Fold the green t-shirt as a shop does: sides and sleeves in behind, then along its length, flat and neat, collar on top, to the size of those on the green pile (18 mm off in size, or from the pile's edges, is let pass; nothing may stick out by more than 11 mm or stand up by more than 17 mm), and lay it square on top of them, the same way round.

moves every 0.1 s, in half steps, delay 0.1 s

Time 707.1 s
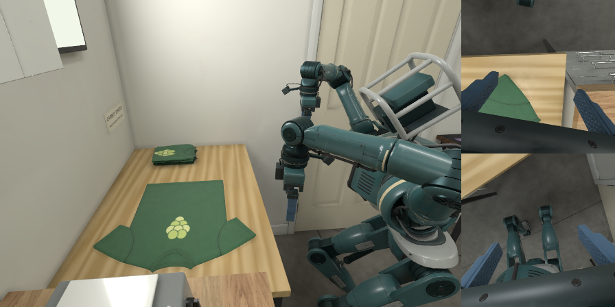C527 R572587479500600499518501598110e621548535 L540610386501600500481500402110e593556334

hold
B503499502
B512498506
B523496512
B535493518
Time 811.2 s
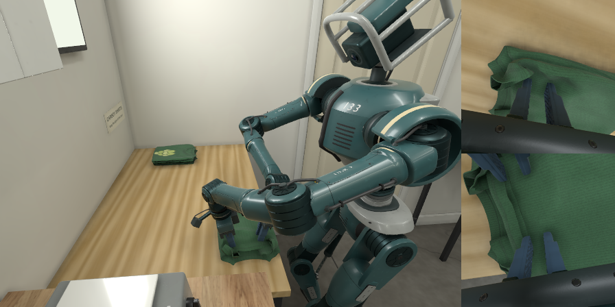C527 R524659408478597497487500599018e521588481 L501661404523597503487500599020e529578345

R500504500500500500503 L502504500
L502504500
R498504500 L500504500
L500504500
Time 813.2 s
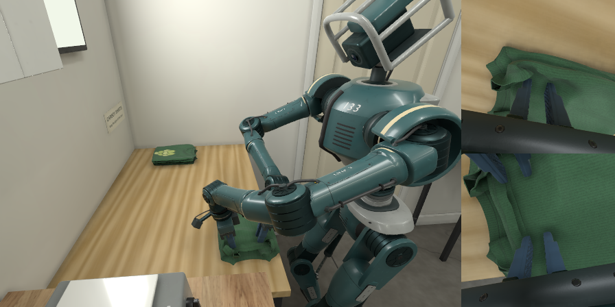C527 R523661408478597497487500599018e521588481 L501662404523597502487500599020e529579346

R500500500500500500507 L500502500500500500505
R500502498 L500502498
R500502496500500500512 L500502496500500500505
R500502494 L502502494
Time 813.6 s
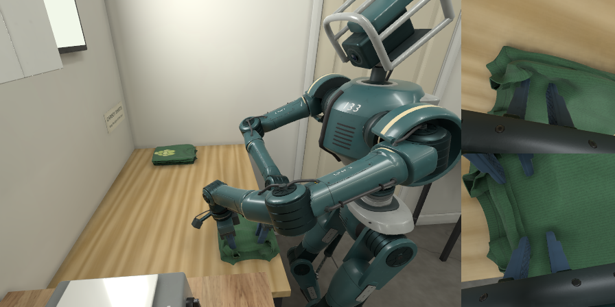C527 R523661408478597497487500599029e521588481 L501662404522597502487500599029e529579346

R500502494502500500505 L502502492500500500505
R500504494 L500504492
R500502494500500500505 L500504494500500500506
R500502494 L500502492
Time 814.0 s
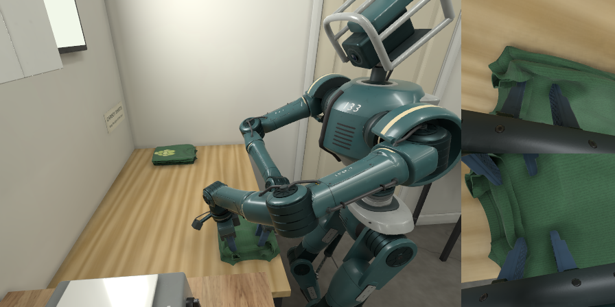C527 R523661406478597498487500599039e521589480 L501662403522597503487500599039e529579345

R500502494500500500505 L500502494500500500505
R500504494 L500504494
R500502494500500500506 L502504494500500500505
R502502494 L502502492
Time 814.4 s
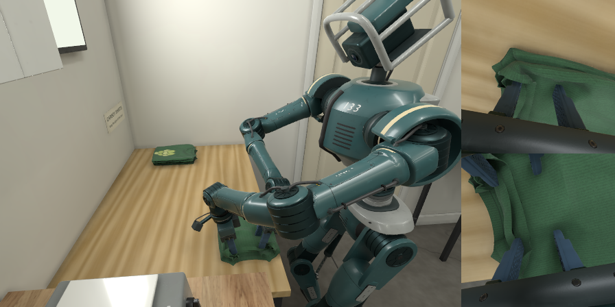C527 R523661405478597498487500599049e521589478 L502662401522597502487500599049e530579344

R500502494500500500505 L500502494500500500505
R500502494 L500502494
R500502494500500500505 L502504494500500500505
R500504494 L502504494
